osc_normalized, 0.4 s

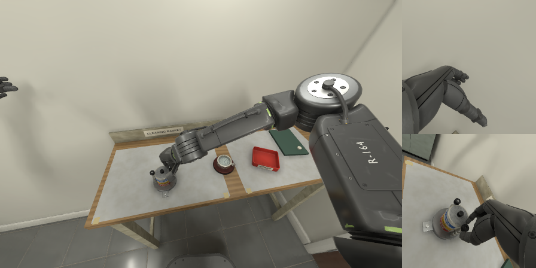R 409 101 84, 0 0 -100, 61 79 0, 11, tips 13 23 104, 14 57 105, 6 37 61, -8 33 55, -18 34 48. L 500 502 366, 79 -58 -22, -58 -81 3, 81, tips 13 10 103, 18 -89 104, 3 -90 105, -11 -90 102, -24 -88 86. Base. Camera 135 0 518, 72 -3 -69, -3 -100 0

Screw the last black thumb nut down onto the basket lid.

[-0.001, 0.000, -0.003, 0.000, 0.000, 0.000, 1.00, -0.042, 0.057, 0.000, 0.043, -0.054, -0.002, 0.000, 0.000, 0.000, 0.000, 0.000, 0.000, 0.000, 0.000, 0.000, 0.000, 0.000, 0.000, 0.000, 0.000, 0.000, -1.00, 0.000, 0.000, 0.000, 0.000, 0.000, 0.000, 0.000, 0.000, 0.000, 0.000, 0.000, 0.000, 0.000, 0.000, 0.000, 0.000, 0.000, 0.000]
